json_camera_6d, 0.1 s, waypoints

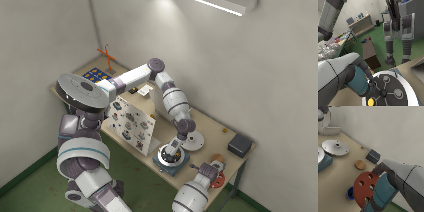R 313 409 1637, 4 69 73, 65 -57 50, 119, tips 21 -11 152, 30 129 154, 6 128 155. L 73 321 1789, -3 65 76, 58 -61 54, 2, tips 22 -41 153, 25 -72 155, 9 -55 79. Base. Camera 2440, -4 -69 -72
{"right": {"position": [0.313, 0.409, 1.637], "rotation": [-0.756, -0.455, 0.471, 0.653, -0.569, 0.500], "gripper": 0.119, "thumb": [0.021, -0.011, 0.152], "index": [0.030, 0.129, 0.154], "middle": [0.006, 0.128, 0.155]}, "left": {"position": [0.073, 0.321, 1.789], "rotation": [-0.811, -0.463, 0.358, 0.584, -0.606, 0.540], "gripper": 0.002, "thumb": [0.022, -0.041, 0.153], "index": [0.025, -0.072, 0.155], "middle": [0.009, -0.055, 0.079]}, "base": [0.000, 0.000, 0.000]}

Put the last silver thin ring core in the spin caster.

{"right": {"position": [0.312, 0.410, 1.636], "rotation": [-0.761, -0.449, 0.467, 0.647, -0.574, 0.502], "gripper": 0.104, "thumb": [0.020, -0.004, 0.153], "index": [0.029, 0.118, 0.156], "middle": [0.006, 0.124, 0.155]}, "left": {"position": [0.073, 0.324, 1.792], "rotation": [-0.811, -0.463, 0.358, 0.584, -0.606, 0.540], "gripper": 0.001, "thumb": [0.024, -0.052, 0.150], "index": [0.026, -0.062, 0.151], "middle": [0.009, -0.055, 0.079]}, "base": [0.000, 0.000, 0.000]}
